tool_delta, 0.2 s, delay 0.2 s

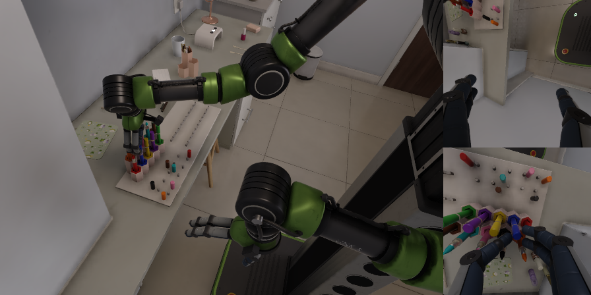R -190 656 563, -1 99 -12, -8 -12 -99, 15, tips 0 -16 145, 12 16 146, -12 14 146. L 60 579 234, -45 88 15, 84 47 -27, 126, tips 0 75 145, 12 -74 147, -12 -74 147. Base. Camera 785, 8 75 66, 99 -11 0

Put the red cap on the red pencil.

R506504485500500500504t500497500i500502500m500504501
